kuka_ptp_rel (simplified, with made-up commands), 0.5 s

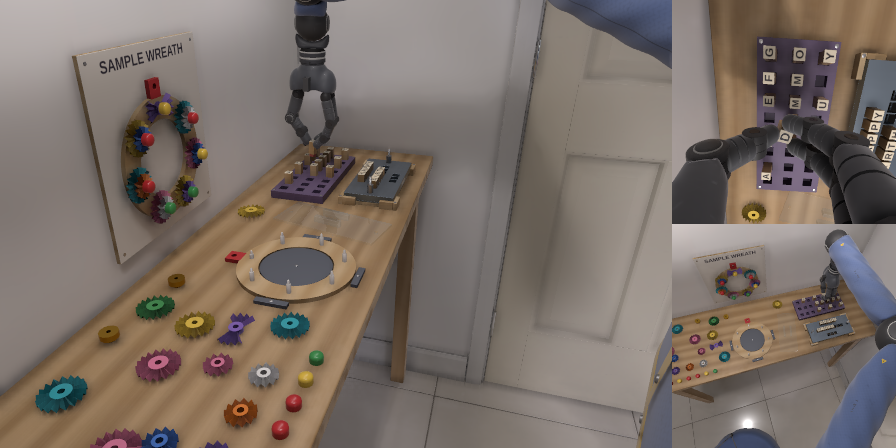R joints 113 33 -126 62 -78 27 -82, 961 -445 98, 1 1 -100, -95 -30 -1, 5, tips 0 -17 176, 15 7 176, -15 15 178. Torso joints 509. Base. Camera 217 541 478, 51 -74 -45, -82 -57 0

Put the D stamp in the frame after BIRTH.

PTP_REL {A1 5.24, A2 14.76, A3 1.76, A4 19.00, A5 2.00, A6 -3.95, A7 5.16}
GRIP(0.0)
SET_base({forward 0.0, left 0.0, turn_left 0.07})
